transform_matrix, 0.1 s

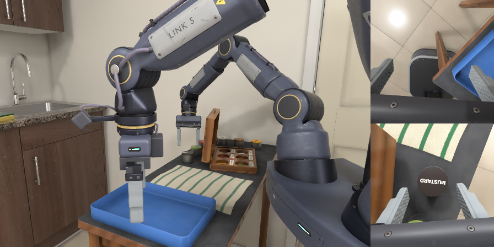R 331 -587 81, 6 37 -93, 99 -16 0, 68. L 510 64 182, 0 0 -100, 0 -100 0, 110. Base. Camera 481 501 411, -12 -97 -21, -99 12 1
right matrix: 0.153 0.986 0.061 0.331 0.915 -0.165 0.368 -0.587 0.373 -0.001 -0.928 0.081; gripper: 0.068
left matrix: 1.000 0.000 -0.002 0.510 0.000 -1.000 0.001 0.064 -0.002 -0.001 -1.000 0.182; gripper: 0.110
base: 0.000 0.000 0.000

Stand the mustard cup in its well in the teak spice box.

right matrix: 0.152 0.986 0.063 0.333 0.916 -0.165 0.367 -0.579 0.372 0.002 -0.928 0.059
left matrix: 1.000 0.000 -0.001 0.510 0.000 -1.000 0.000 0.064 -0.001 0.000 -1.000 0.182
base: 0.000 0.000 0.001
